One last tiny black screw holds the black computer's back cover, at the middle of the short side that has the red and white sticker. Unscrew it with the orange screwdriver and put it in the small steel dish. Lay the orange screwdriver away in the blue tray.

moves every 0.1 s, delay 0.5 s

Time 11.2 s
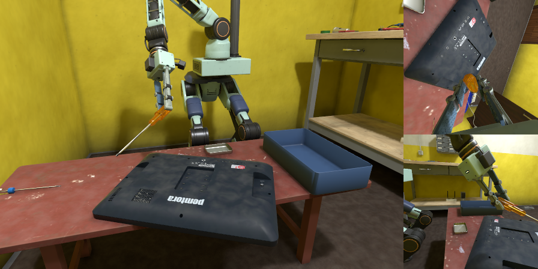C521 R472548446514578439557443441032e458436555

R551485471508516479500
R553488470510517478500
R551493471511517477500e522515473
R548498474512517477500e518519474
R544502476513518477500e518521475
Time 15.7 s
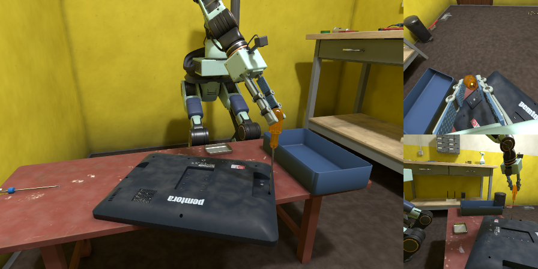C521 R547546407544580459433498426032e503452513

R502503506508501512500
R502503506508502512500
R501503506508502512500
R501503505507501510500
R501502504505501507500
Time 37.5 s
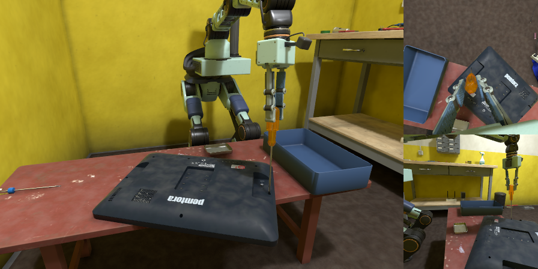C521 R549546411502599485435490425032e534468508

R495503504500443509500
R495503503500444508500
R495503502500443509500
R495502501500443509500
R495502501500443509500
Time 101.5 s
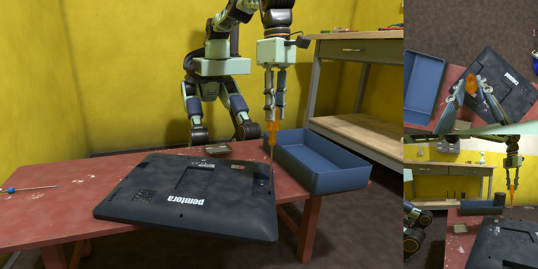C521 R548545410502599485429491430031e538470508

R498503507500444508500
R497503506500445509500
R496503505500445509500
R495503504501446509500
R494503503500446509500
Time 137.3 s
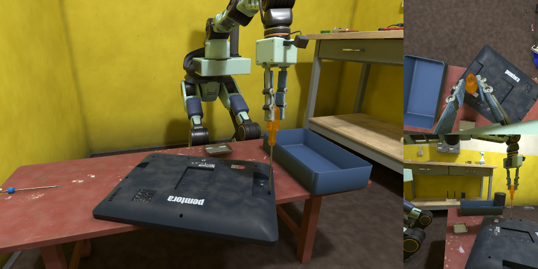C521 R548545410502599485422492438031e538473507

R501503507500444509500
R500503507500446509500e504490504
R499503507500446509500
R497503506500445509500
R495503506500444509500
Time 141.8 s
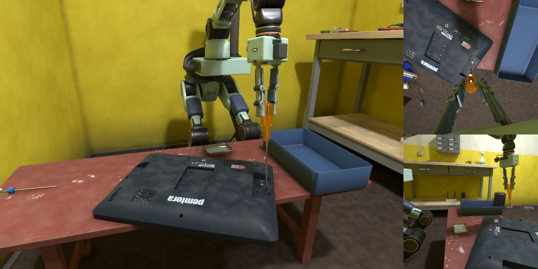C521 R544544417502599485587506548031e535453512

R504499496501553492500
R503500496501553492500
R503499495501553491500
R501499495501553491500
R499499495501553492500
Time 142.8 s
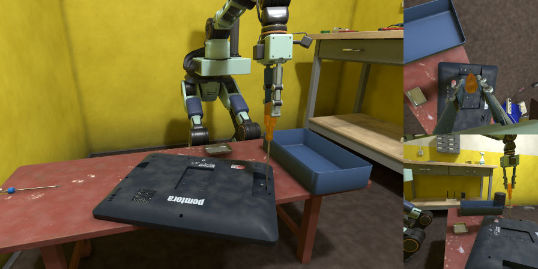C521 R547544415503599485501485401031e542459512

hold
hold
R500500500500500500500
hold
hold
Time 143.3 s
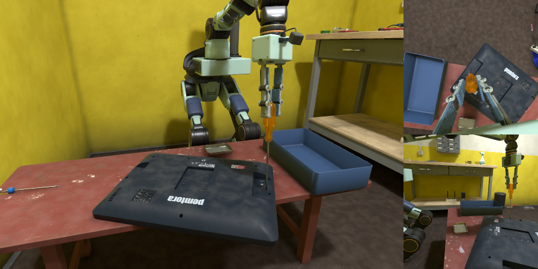C521 R546544412503599485418493443031e542464510

R500499500
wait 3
R504501495500498501500
R507502490500496501500
R505504493500495501500
R502503498500495500500
R501500500500496500500
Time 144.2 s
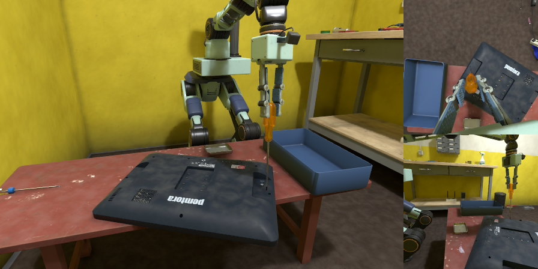C521 R546543412502599485416494446031e542464510

hold
hold
hold
R501501499
R501502498
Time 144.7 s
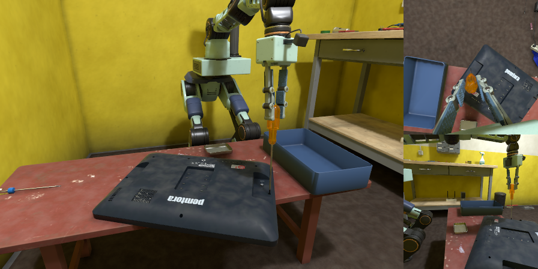C521 R548545410502599485421493440031e539472508

R500503499
R500502500
hold
hold
hold
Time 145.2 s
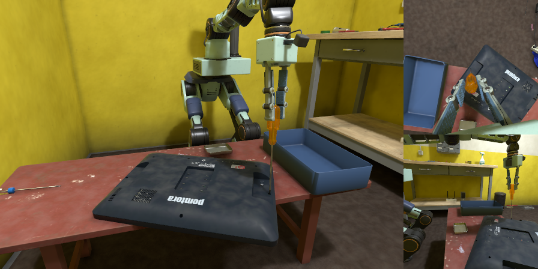C521 R548545410502599485421493439031e538473507

R500502501
R499502502500497500500
R500503503500490501500
R501503503500481503500
R503503504500465506500
R503503505499452508500
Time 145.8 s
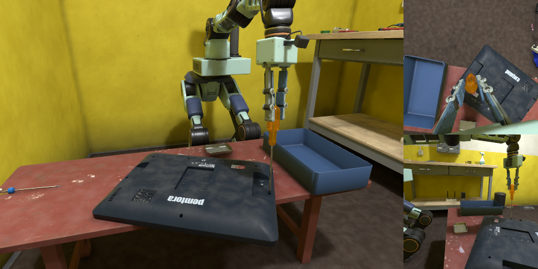C521 R548545409502599485421493439031e538475507

R502503506499447508500
R501503506500444509500e504492504
R499503506500445509500
R498504506500445508500
R497504506500445509500
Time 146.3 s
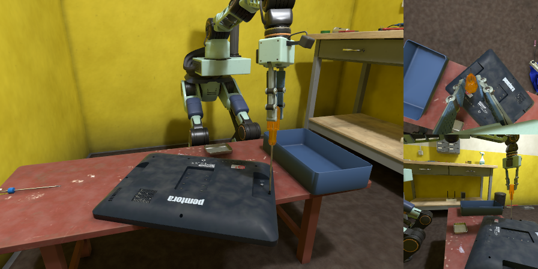C521 R549545411502599485445488417031e541469509

R496503505500446509500
R495503505500445509500
R494503504500446509500
R494503502500446509500
R493503500500445509500
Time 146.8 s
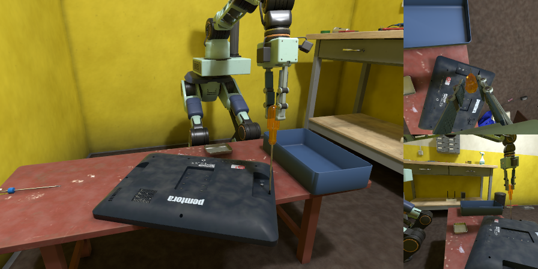C521 R549546414502599484545485412031e543462511

R492503499500444509500
R493503498499444509500
R494502497499444509500
R495502496499446509500
R496502495499445509500
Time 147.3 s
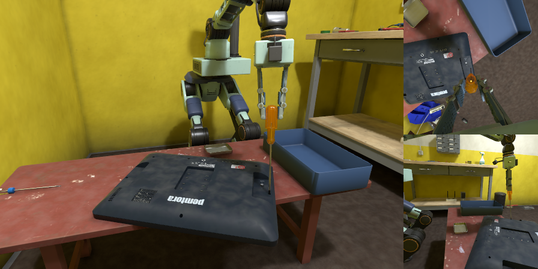C521 R547546416502599484600497495031e539457512

R497502495499445509500
R499502494499444509500
R501502495499444509500
R502502495499445508500
R502502496499446508500
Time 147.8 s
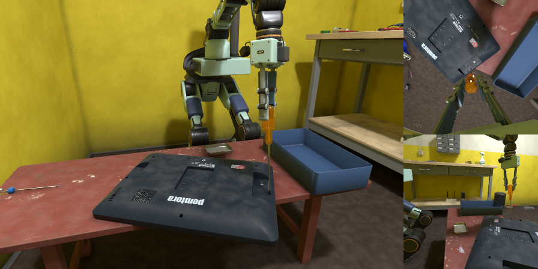C521 R544546414503599485552512585031e533458510

R502502497499445508500
R503502498499448508500
R502502499500468505500
hold
R499503500
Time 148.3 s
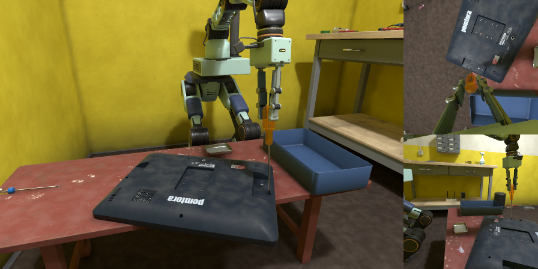C521 R544545412502599485450514586031e531464508

R499503500500500500500
hold
hold
R500500499
R499497499501504499500
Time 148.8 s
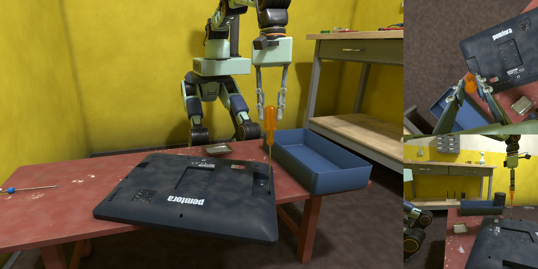C521 R546545410502599485406507533031e530467507

R498495501501523496500
R496495502501544494500
R495496504501553493500
R496499506501553492500
R497499506501553492500e505484506
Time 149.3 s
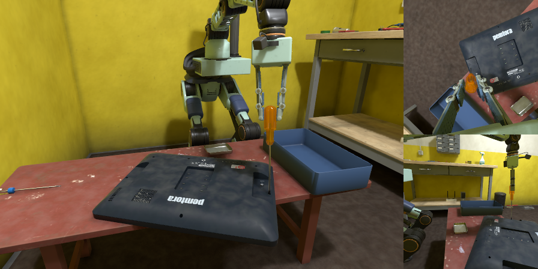C521 R546545410502599485406507532031e530467507

R498500506501553492500
R499501507501554492500
R500500507501554492500
R501500506502553492500
R502500506502552491500
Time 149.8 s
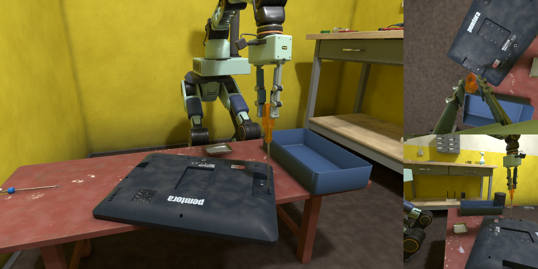C521 R544544412502599485455514588031e530461509

R503500505501554491500
R503499504501553492500
R504500503501553492500
R504500502501554492500
R505499500501553492500
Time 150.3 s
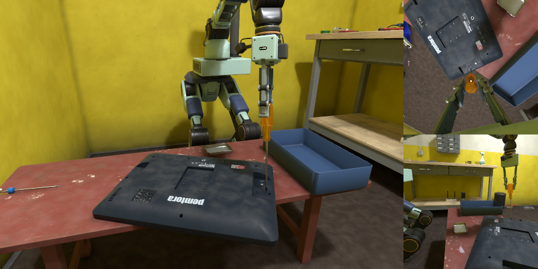C521 R543544416502599485553512584031e534455511

R504500499501552492500
R504500497501554491500
R504500497501553491500
R503499496501553492500
R502498495501554492500
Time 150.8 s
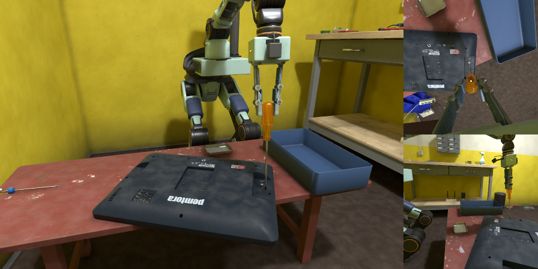C521 R545544418502599485600498497031e539453513

R501499495501554492500
R500499495501553492500
R499500495501554492500
R497500495501554492500
R497499496501553492500
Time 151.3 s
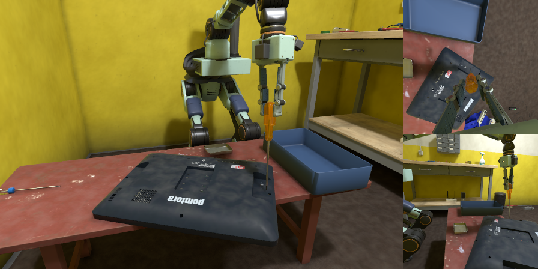C521 R547544416502599485549486414031e543457513

R496499496500551492500
R498500498500532495500
hold
R500499500500501500500
hold
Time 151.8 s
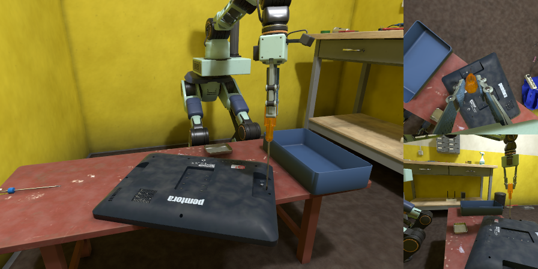C521 R547544413502599486451488414031e543463511

hold
hold
hold
hold
hold
R503501495500499500500
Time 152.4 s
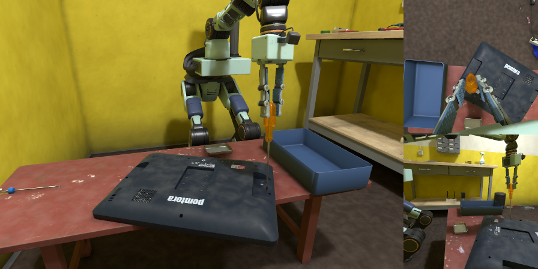C521 R546543412502599485415494447031e543464510

R506502491500497501500
R505504494500495501500
R502502498500494500500
hold
R500501500500498500500
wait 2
R500499499
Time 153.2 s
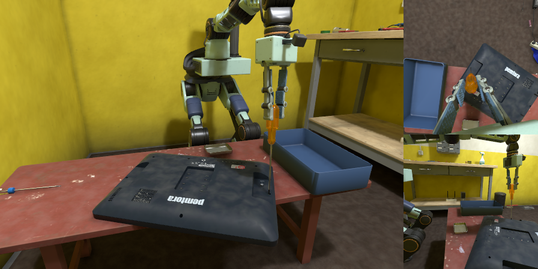C521 R548544410502599485419493442031e540471508

R500500499
R499502499
R499502499
R500501500
hold
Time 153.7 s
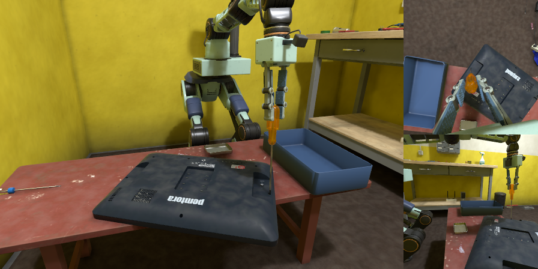C521 R548545410502599485420493440031e540472508

hold
hold
R500499500
R500498500
hold
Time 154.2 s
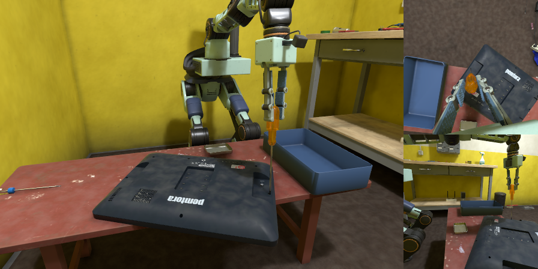C521 R548545410502599485420493440031e539474507

R499499500
R499501500
hold
R501501500
hold
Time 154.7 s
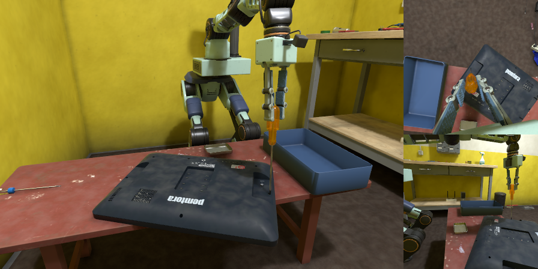C521 R548545410502599485420493440031e539473508

hold
hold
R500499500
R500498500
hold
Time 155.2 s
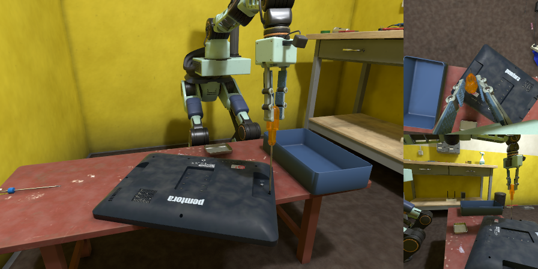C521 R548545410502599485420493440031e539473508

hold
R500501500
R500502500
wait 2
R500501501
R500502502500497501500
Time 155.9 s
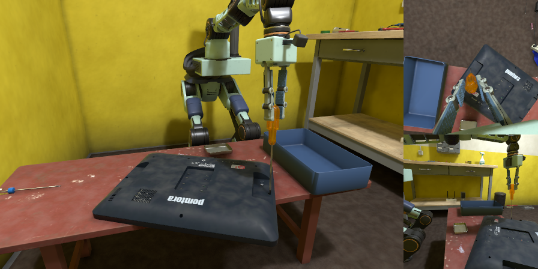C521 R548545410502599485420493440031e539473508

R501503502500490502500
R501503503500481503500
R502503504500466505500
R503503505499451508500
R502503505499446508500e507492503
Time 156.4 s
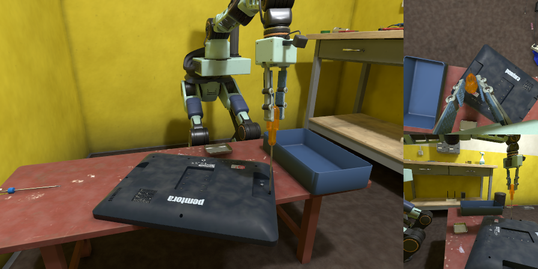C521 R548545410502599485420493440031e539472508

R501503505500446508500e504496502
R500503506500445509500e501493501
R499503507500445509500
R497503506500445509500
R496503506500446509500
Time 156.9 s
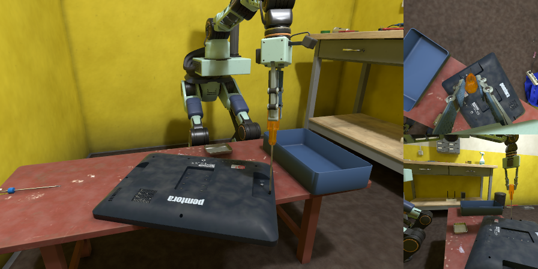C521 R549545411502599484462486409031e542467510

R495503505500445509500
R495503504501445510500
R494502502500445510500
R493502501500446509500
R493502499499446509500
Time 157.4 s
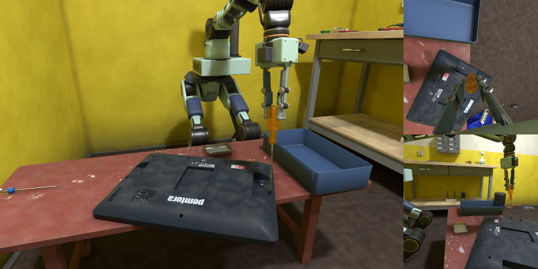C521 R549546414503599483561485422031e544461512

R494502498499445510500
R496501497499446510500
R496501497499445509500
R497501496499445509500
R498501495499445508500
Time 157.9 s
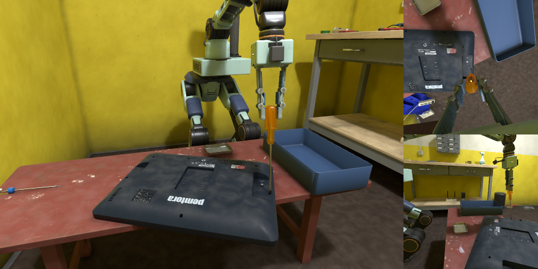C521 R546546415503599485599499515031e539457512

R500501495500445508500
R501501496500444508500
R502501497500446508500
R502501497499446509500
R503501497499445509500
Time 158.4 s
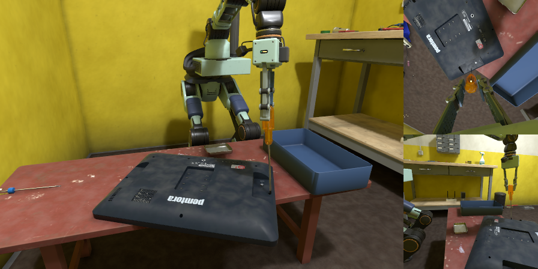C521 R544546414502599484535514593031e534458510

R503501498499449508500
R501501499500467505500
hold
hold
R500502501501500501500
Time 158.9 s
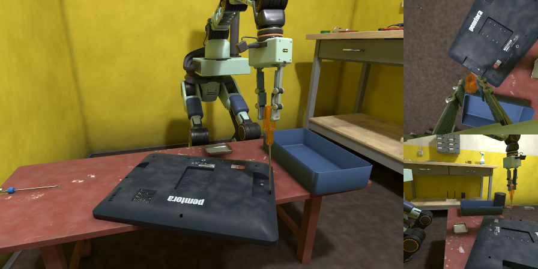C521 R545546411502599484435513575031e531464508

hold
hold
R500499500
R501496499501505500500
R499495500501524497500
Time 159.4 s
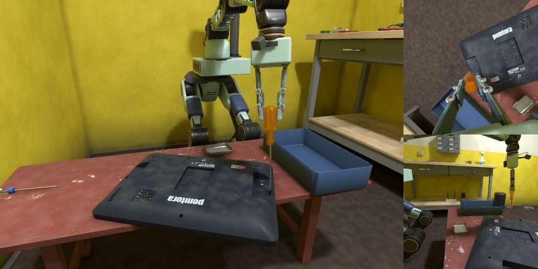C521 R546545410503599484407509535031e530466508

R498495502501543494500
R496497504501552492500
R497498505501552492500e505482506
R497500506501552492500
R498500507501553492500
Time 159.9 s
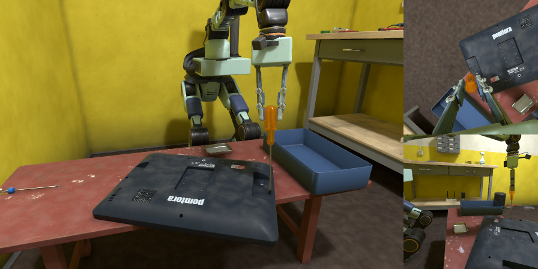C521 R546545410503599485407508537031e531468507

R498500507502553492500
R500499507502553492500
R500500506502553492500
R501500505501554492500
R502500504501554492500
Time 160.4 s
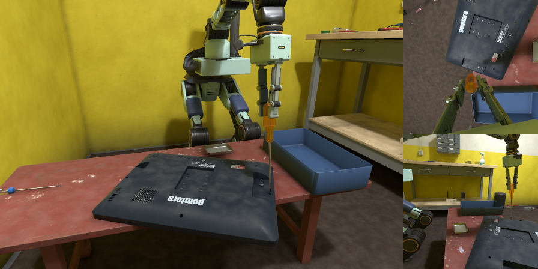C521 R544544413503599485476515596031e533460509

R503500504501554492500
R503500504502553492500
R503500502502553492500
R504500500501554492500
R504500499501554492500
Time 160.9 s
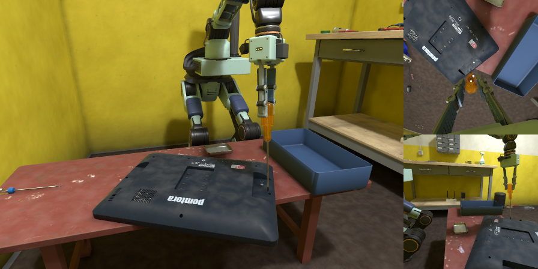C521 R544544416502599485571509570031e536455512

R504499498501553492500
R503499497500553492500
R503499496500553492500
R502499495501554491500
R500499495501554491500
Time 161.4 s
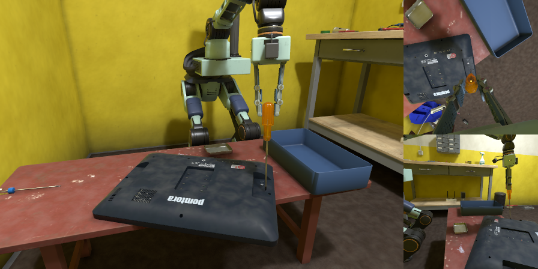C521 R546544417502599486597495475031e541455513

R499499496501553492500
R500499496501552492500
R498500496501553492500
R497500496501554492500e502510498
R497499496501551492500e501509499
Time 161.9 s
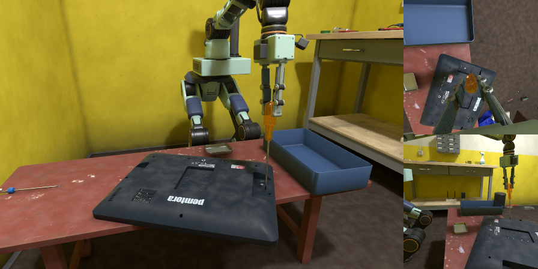C521 R547544415502599485528485405031e544459512

R498500498500531496500
R499499499500510499500
hold
R500500500500500500500
hold
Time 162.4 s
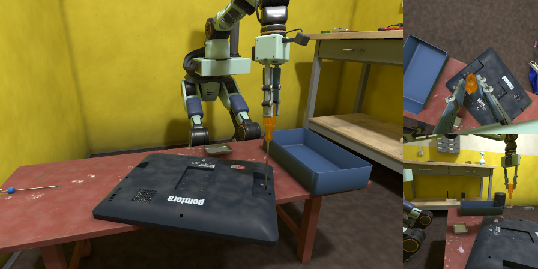C521 R546544413502599485432491427031e544464511

hold
hold
hold
hold
hold
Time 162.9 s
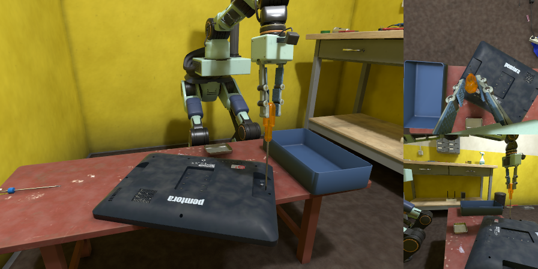C521 R546544413502599485414494449031e544465510

R504500494500498500500
R507501489500496500500
R505504492500495501500
R502503497500495500500
R501500499499496500500
hold
R501499500500500500500
hold
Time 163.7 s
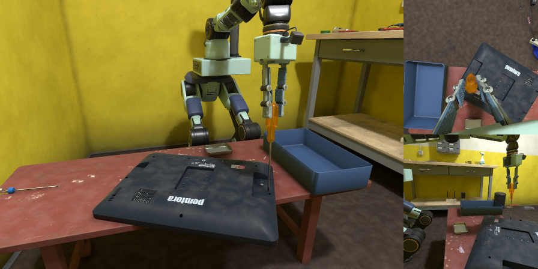C521 R547544410502599485416494446031e541472508

hold
R500500501
R500501501
R500502501
R500502500
